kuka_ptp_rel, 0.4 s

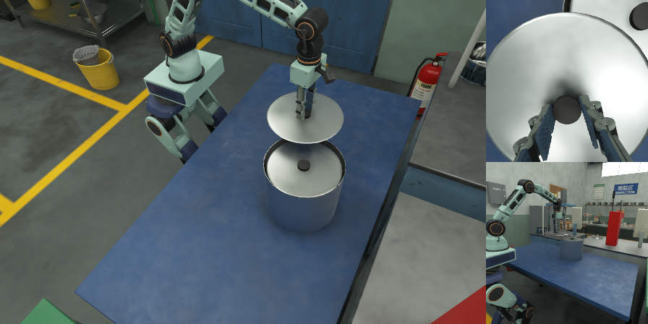R joints 19 33 17 77 -9 72 6, 584 -81 272, 0 1 -100, -15 -99 -1, 37. Torso joints 329. Base. Camera 865 -817 971, -38 51 -77, 86 51 -9

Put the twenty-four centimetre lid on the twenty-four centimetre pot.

PTP_REL {A1 1.36, A2 10.67, A3 -4.01, A4 -18.43, A5 0.17, A6 6.95, A7 2.82}
GRIP(28.2)
